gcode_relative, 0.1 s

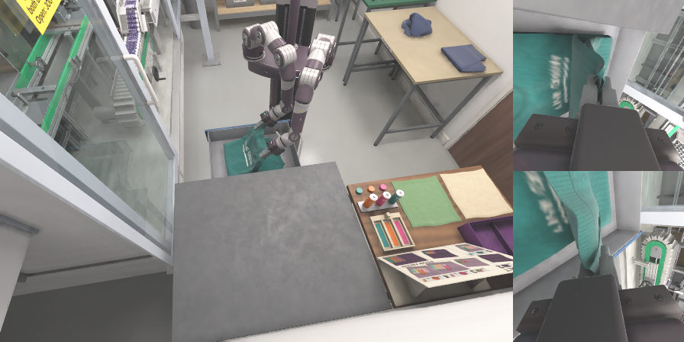R 375 -92 176, 31 -67 -67, 28 -61 74, 9. L 562 -11 175, 32 -67 -67, 28 -61 74, 9. Base. Camera 1328 173 1302, -50 -14 -85, -26 97 -1

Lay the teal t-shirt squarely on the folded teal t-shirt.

T1 G91 G1 X-2.1 Y4.0 Z-5.4 A0.3 B0.1 C0.0 S5.0
T2 G91 G1 X-2.1 Y4.0 Z-5.3 A0.6 B0.0 C0.0 S5.0
